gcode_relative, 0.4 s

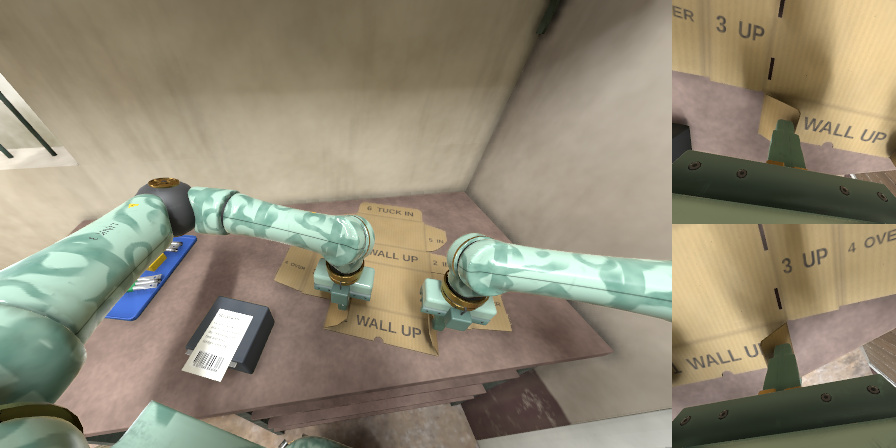R 398 -132 902, 0 -1 -100, 4 -100 1, 0. L 388 72 902, -1 0 -100, 3 -100 0, 0. Base. Head 15 43. Camera 147 22 1376, 70 20 -68, 27 -96 0

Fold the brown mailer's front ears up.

T1 G91 G1 X-0.5 Y12.0 Z-28.8
T2 G91 G1 X0.9 Y-12.4 Z-28.2
